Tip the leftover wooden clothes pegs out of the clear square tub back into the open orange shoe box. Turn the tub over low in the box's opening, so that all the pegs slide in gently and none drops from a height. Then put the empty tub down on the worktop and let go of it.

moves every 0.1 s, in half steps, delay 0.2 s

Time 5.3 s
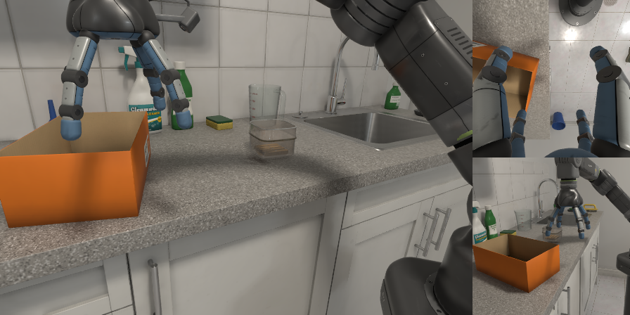C519 R464517343500600500470500404150t500414647i586500647m500586647r414500647e550478364

hold
R516496522495506504500t500506500i494500500m500494500r506500500
R544492554490516511500t500512500i489500500m500489500r511500500
R569486588485524515500t500511500i489500500m500489500r511500500e606494569
R584484602483528516500t500508500e623504575
R588484609483528516500t500502501i493500502m500493502r507500502e627512568
R592486613483526516500t500495500i500500499m500500499r500500499e629514556
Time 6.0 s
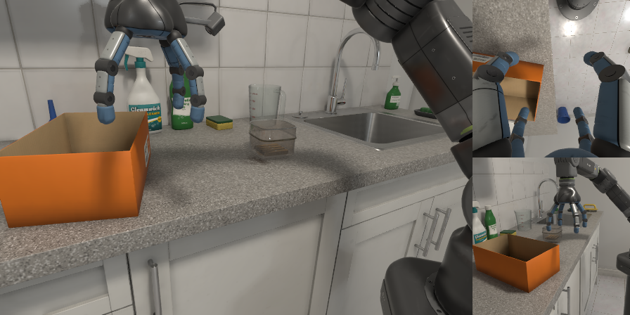C519 R471515353494600494462492408133t500426647i575500647m500575647r425500647e560477370

R592488613483526516500t500499499i498500499m500498499r502500499e626520543
R593492616484526514500t500502499e620526538
R592494613484526514500t500505501i495500501m500495501r505500501
R592500613484526514500t500516501i478500501m500478501r522500501
R592502613483526516500t500501500i501500500m500501500r499500500
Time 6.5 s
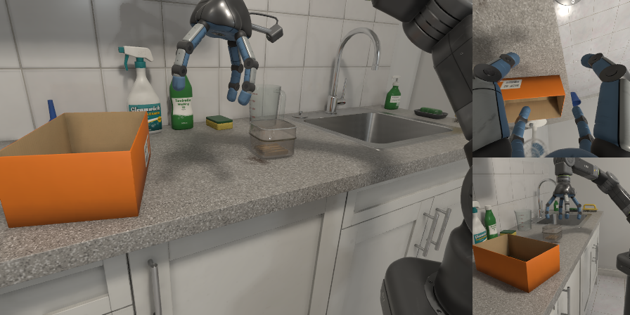C519 R491512378479597484446475420128t500427647i571500646m500571646r429500646e588481383

R591508615483526516500t500498499
R592512613484526514500e586550513
R590516612484526514500
R590520612484526514500
R590524612484526514500
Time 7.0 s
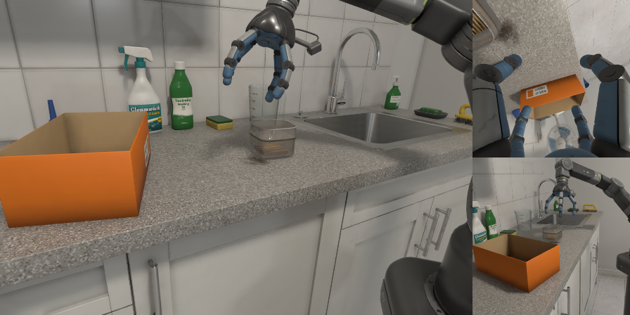C519 R510513403464591477435459436125t500429647i570500647m500570647r430500647e610489387

R590528612484526514500
R591530611484526514500
R590530610483528516500
R590532610482530518500
R577530594485528517500
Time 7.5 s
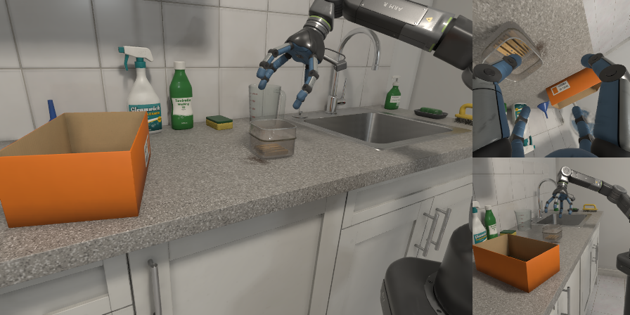C519 R529519428450583475430444456126t500429647i571500647m500571647r429500647e624501388

R550520560490518511500
R520508526
hold
hold
hold
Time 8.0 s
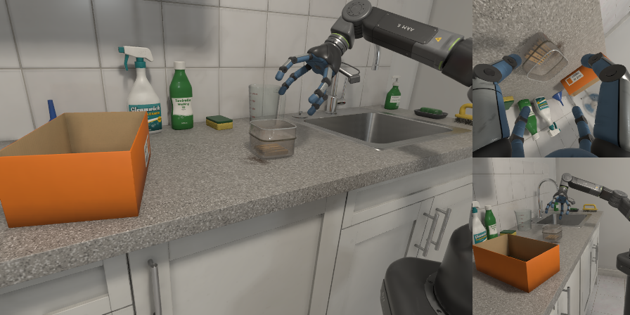C519 R541523443439575476430434472126t500429647i571500647m500571647r429500647e630509389

R488536496499500502500
R478570495497500505500
R470592493496500507500
R467584490497502510500e520540501
R467570490e514520498
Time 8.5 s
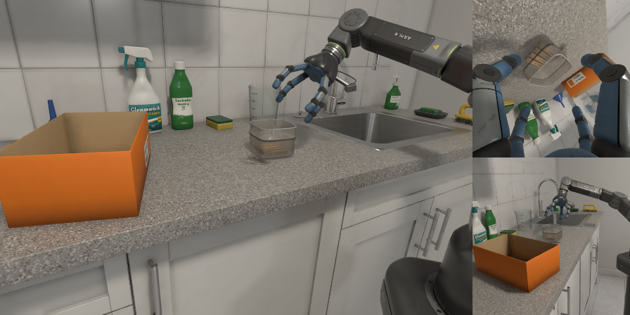C519 R539530442438574475431433473126t500429647i571500647m500571647r429500647e631511389

R472554490499500506500e507502495
R475540492499500502500
R481530493
R485518494
hold
